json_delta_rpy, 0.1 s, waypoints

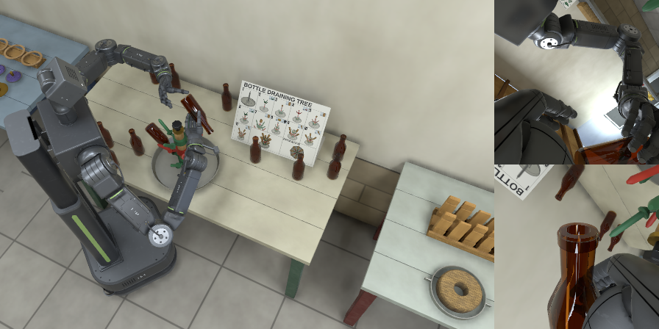R 489 -113 417, 42 63 66, 12 68 -72, 43, tips 13 10 104, 17 64 105, 3 67 105, -10 65 102, -24 60 92. L 446 -27 438, 45 -89 2, 89 44 -14, 81, tips 13 10 103, 18 -88 105, 4 -90 105, -10 -90 102, -24 -88 86. Base. Camera 158 -1165 1727, 25 48 -84, 88 -47 -1

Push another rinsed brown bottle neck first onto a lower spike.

{"right": {"position": {"x": 0.8, "y": 0.5, "z": 0.9}, "rotation": {"roll": -0.4, "pitch": -0.5, "yaw": -0.2}, "grip": 0.35, "thumb": {"thumb_x": 2.5, "thumb_y": 36.3, "thumb_z": -11.0}, "index": {"index_x": -0.5, "index_y": -18.8, "index_z": -4.5}, "middle": {"middle_x": 0.4, "middle_y": -12.4, "middle_z": -3.0}, "ring": {"ring_x": 0.1, "ring_y": -4.3, "ring_z": -0.7}, "little": {"little_x": 0.1, "little_y": -0.1, "little_z": 0.0}}, "left": {"position": {"x": 12.9, "y": -18.3, "z": 0.0}, "rotation": {"roll": -0.2, "pitch": 0.4, "yaw": 0.3}, "thumb": {"thumb_x": 0.0, "thumb_y": -5.0, "thumb_z": 1.0}, "index": {"index_x": 0.0, "index_y": 4.0, "index_z": 0.5}, "middle": {"middle_x": 0.0, "middle_y": 6.0, "middle_z": 0.0}, "ring": {"ring_x": 0.0, "ring_y": 5.5, "ring_z": 0.0}, "little": {"little_x": 0.5, "little_y": 4.0, "little_z": 2.0}}, "base": {"forward": 0.0, "left": -0.1, "turn_left": 0.0}}
